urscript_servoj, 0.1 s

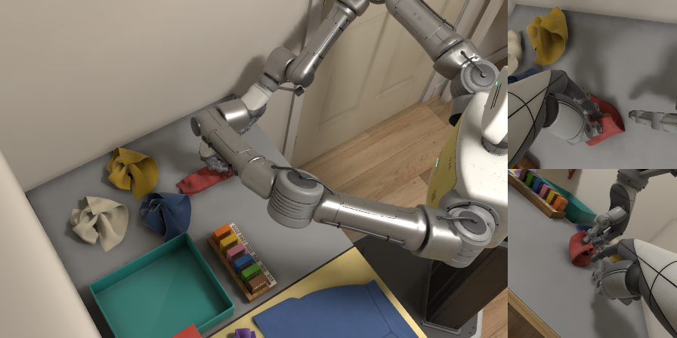R joints 93 58 -110 108 105 1 -11, 671 -96 31, 15 30 -94, 43 84 34, 0, tips 27 86 101, 32 119 131, 5 44 71, -10 41 63. L joints 100 33 -104 62 -74 67 -116, 691 33 55, -41 -13 -90, -86 -27 43, 1, tips 17 -42 134, 25 -59 136, 6 -60 135, -11 -54 132. Torso joints 581. Base. Camera 452 919 1504, 9 -52 -85, -96 -26 6
servoj([1.6176, 1.0195, -1.9281, 1.8828, 1.8342, 0.0152, -0.1909]) # right
rq_move(255) # right
set_thumb([0.027, 0.086, 0.101]) # right
set_index([0.032, 0.119, 0.131]) # right
set_middle([0.005, 0.044, 0.071]) # right
set_ring([-0.010, 0.041, 0.063]) # right
servoj([1.7398, 0.5699, -1.8227, 1.0895, -1.2979, 1.1619, -2.0318]) # left
rq_move(252) # left
set_thumb([0.017, -0.042, 0.134]) # left
set_index([0.025, -0.059, 0.136]) # left
set_middle([0.006, -0.060, 0.135]) # left
set_ring([-0.011, -0.054, 0.132]) # left
set_torso([0.581])
set_base([0.000, 0.000, 0.0000])

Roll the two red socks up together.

servoj([1.6184, 1.0193, -1.9290, 1.8830, 1.8345, 0.0159, -0.1909]) # right
set_thumb([0.028, 0.086, 0.102]) # right
set_middle([0.006, 0.043, 0.070]) # right
servoj([1.6755, 0.5358, -1.7803, 0.9423, -1.1909, 1.2572, -2.1805]) # left
rq_move(255) # left
set_thumb([0.018, -0.053, 0.130]) # left
set_index([0.024, -0.051, 0.133]) # left
set_middle([0.006, -0.057, 0.134]) # left
set_ring([-0.011, -0.053, 0.132]) # left
set_base([0.000, 0.000, 0.0003])
